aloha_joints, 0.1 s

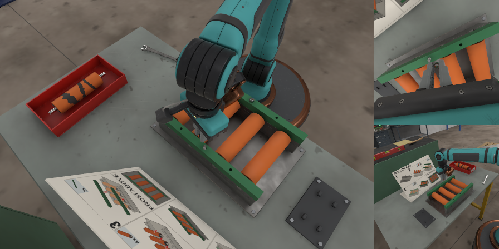R joints -27 2 94 0 84 -153, 611 283 135, 0 0 -100, 0 -100 0, 12. Camera 784 497 650, -27 -43 -86, -83 55 -2
[-0.476, 0.035, 1.648, -0.004, 1.458, -2.668, 0.11]

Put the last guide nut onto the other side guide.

[-0.501, 0.052, 1.656, -0.005, 1.433, -2.882, 0.00]
